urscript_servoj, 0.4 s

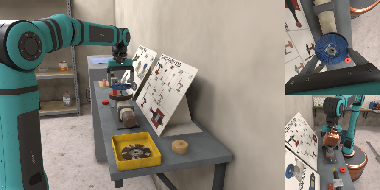R joints -59 0 97 0 84 -38, 372 508 141, 0 -1 -100, -99 -11 0, 97. Camera 316 -581 445, 14 94 -31, 99 -15 0
servoj([-1.0226, -0.0022, 1.6876, -0.0055, 1.4591, -0.6599])
rq_move(31)

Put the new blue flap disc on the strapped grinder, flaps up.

servoj([-1.0317, 0.0065, 1.6888, 0.0003, 1.4459, -0.6334])
rq_move(54)
